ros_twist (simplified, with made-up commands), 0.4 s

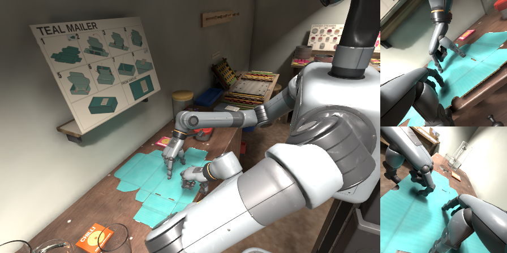R 534 -40 16, -3 2 -100, 25 97 1, 62, tips 15 -7 123, 28 97 126, 6 45 63, -14 43 57. L 420 29 11, 16 2 -99, -99 1 -16, 34, tips 17 -12 111, 27 -80 112, 6 -44 75, -13 -40 67. Base. Camera 155 559 626, 39 -78 -49, -90 -43 -4

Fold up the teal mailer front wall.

right_twist: {linear: {x: 0.000, y: 0.000, z: 0.000}, angular: {x: 0.00, y: 0.00, z: 0.00}}
right_gripper: {position: 0.047}
right_thumb: {thumb_x: 0.000, thumb_y: 0.000, thumb_z: 0.000}
right_index: {index_x: 0.000, index_y: 0.000, index_z: 0.000}
right_middle: {middle_x: 0.000, middle_y: 0.000, middle_z: 0.000}
right_ring: {ring_x: 0.000, ring_y: 0.000, ring_z: 0.000}
left_twist: {linear: {x: 0.013, y: -0.004, z: 0.046}, angular: {x: -0.05, y: -0.34, z: -0.03}}
left_gripper: {position: 0.019}
left_thumb: {thumb_x: 0.000, thumb_y: -0.029, thumb_z: -0.005}
left_index: {index_x: -0.002, index_y: 0.028, index_z: -0.008}
left_middle: {middle_x: 0.000, middle_y: 0.000, middle_z: -0.008}
left_ring: {ring_x: 0.000, ring_y: 0.000, ring_z: -0.008}
cmd_vel: {linear: {x: 0.000, y: 0.000}, angular: {z: 0.000}}
